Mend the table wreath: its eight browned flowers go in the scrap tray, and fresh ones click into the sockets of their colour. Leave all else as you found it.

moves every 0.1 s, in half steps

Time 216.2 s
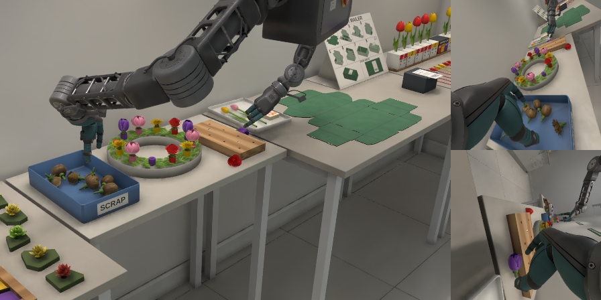C525 R531701739441577525461500408035t514512625i515582626m507544574r490540566e600588789 L419674612500600500487500401048t515496624i515411625m506456574r490459566e484597542

R488522499t501503500i500497500
R477544502e468538493
R474550502t501509499i501491499m500500498r500500498
R482538504t500502500i500497500m499500500r500500499
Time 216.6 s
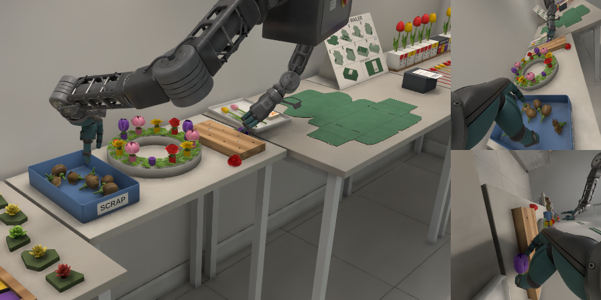C525 R527709739440576525461500408026t515518624i516575625m507544573r490540565e595593788 L419674612500600500487500401048t515496624i515411625m506456574r490459566e484597542

R495522503t500509499i500490499m500500499r500500498
R496510500t499498500i499504500m500500501r500500501
R497502499500502500500t500497500
hold
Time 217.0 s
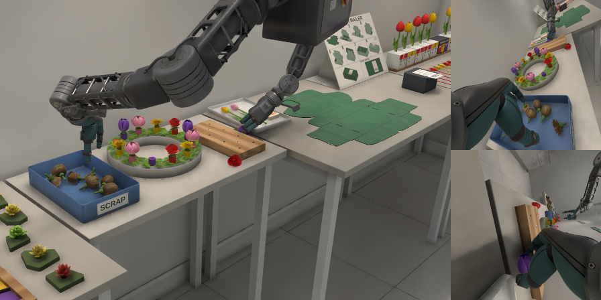C525 R527711740441577525461500408026t515518624i515574625m506544574r490540566e594596787 L420674612500600500487500401048t515496624i515411625m506456574r490459566e484597542

Ri500506501
Ri500506501
hold
Ri500506500
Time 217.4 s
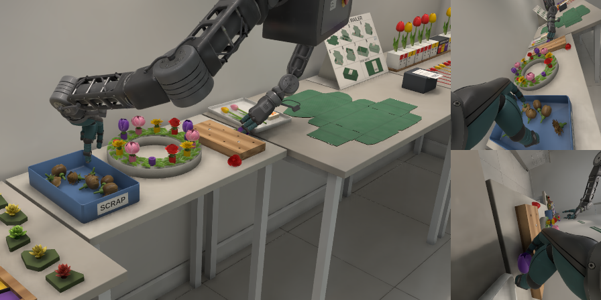C525 R527711740441577525461500408028t515516624i515576626m506544574r490540566e594596787 L420674612500600500487500401048t515496624i515411625m506456574r490459566e484597542

hold
Rt500506500i500496500
Rt500510500i500495500
Rt500505500
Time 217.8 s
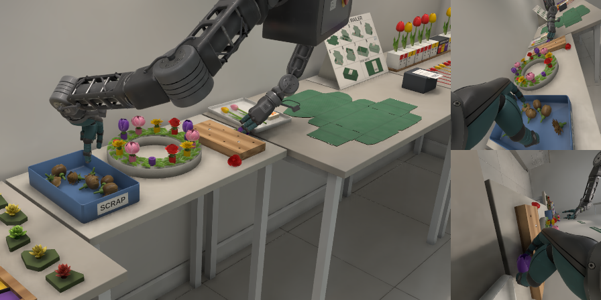C525 R527711740441576525461500408020t515523624i515572626m506544574r490540566e594596787 L419674612500600500487500401048t515496624i515411625m506456574r490459566e484597542

Rt500504500i500494500
Rt500501500i500498500
Rt500506499i500493499m500500499r500500499
Rt501512497i501489497m500500497r500500497
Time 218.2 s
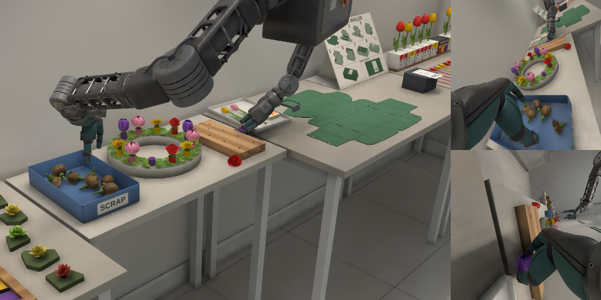C525 R527711740441577525461500408017t515524624i515569626m506544573r490540565e594596787 L419674612500600500487500401048t515496624i515411625m506456574r490459566e484597542

Rt501513497i501488497
R500496500t501514497i502487497m500500497r500500497
R500490500m500500497r500500497
R500478500m500500497
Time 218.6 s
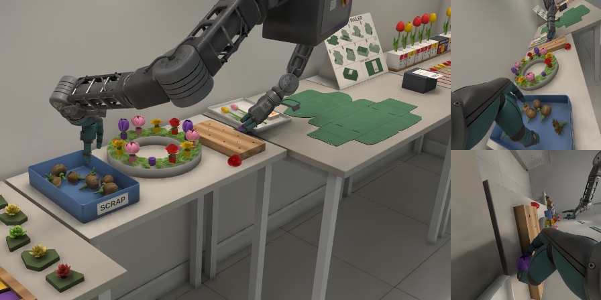C525 R527710740441577525461500408014t515526624i516567625m506544569r490540561e594595787 L419674612500600500487500401048t515496624i515411625m506456574r490459566e484597542

R501468502m500500497r500500497
R500458500
R500452500i501489497m500500497r500501497
R499460498
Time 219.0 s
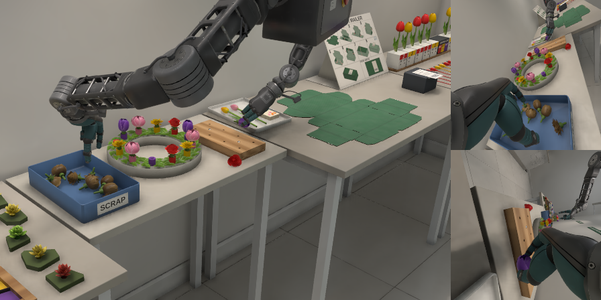C525 R527701740441577526461500408013t515527624i516566625m507544566r490541558e597590789 L419674612500600500487500401048t515496624i515411625m506456574r490459566e484597542

R500478500t501511497m500500497r500501498
hold
hold
Ri501490497m500501499r500501499
R499500498500502500500
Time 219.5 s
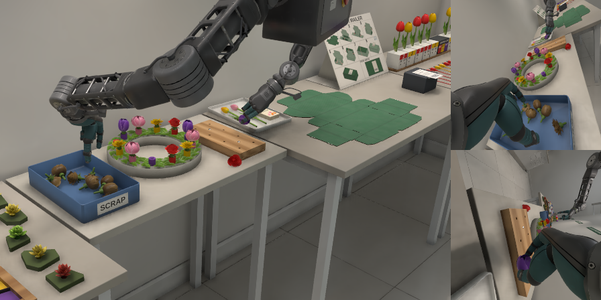C525 R527699740441576526461500408013t515527624i516566625m507544563r490542556e598588789 L419674612500600500487500401048t515496624i515411625m506456574r490459566e484597542

R491498491500514500500
R484498481501530502500
R479498475501540502500
R479500475500540500500
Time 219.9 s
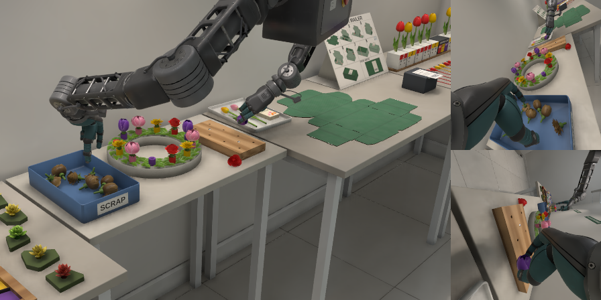C525 R524699737446576535446500416013t515527624i515566625m507545563r490542556e598592788 L419674612500600500487500401048t515496624i515411625m506456574r490459566e484597542

R477500476500540500500
R477498476501540502500
R479498475501542502500e476550478
R477498476501540502500
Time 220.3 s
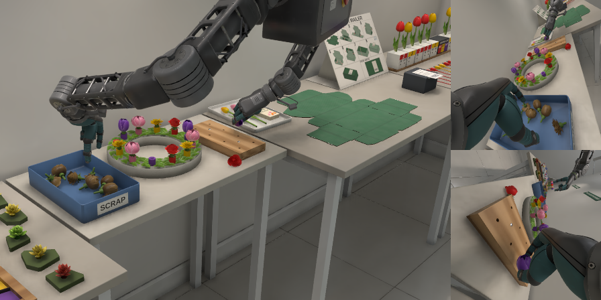C525 R520699733458576549424500435013t515527624i515566625m507545563r490542556e595601784 L420674612500600500487500401048t515496624i515411625m506456574r490459566e484597542

R477498476500540500500
R477498476500540500500
R477498476501540502500
R475498477501540502500
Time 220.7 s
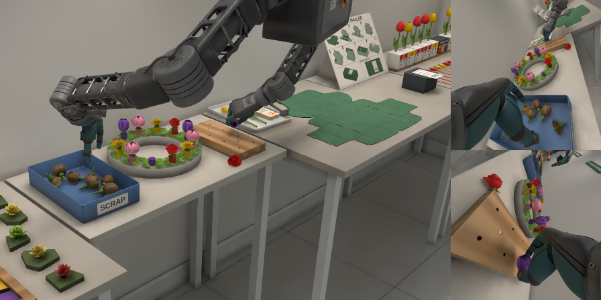C525 R516699729473576559409500458013t515527624i515566625m507545563r490542556e590612777 L419674612500600500487500401048t515496624i515411625m506456574r490459566e484597542

R475498477501542502500
R475500477500542500500
R475500477500540500500e468552449
R477502480503540501500e467548447
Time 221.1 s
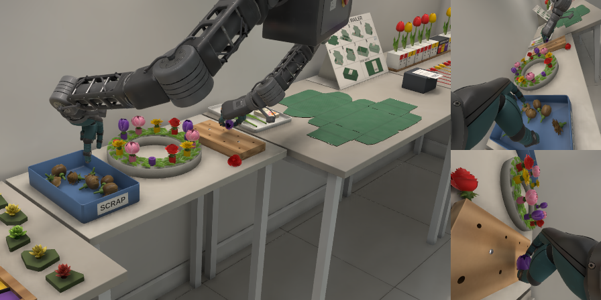C525 R512699724491576564401500486013t515527624i515566625m507545563r490542556e585623767 L419674612500600500487500401048t515496624i515411625m506456574r490459566e484597542

R479508484503540501500
R483516484500540500500
R487522491500540500500
R492524497501538502500
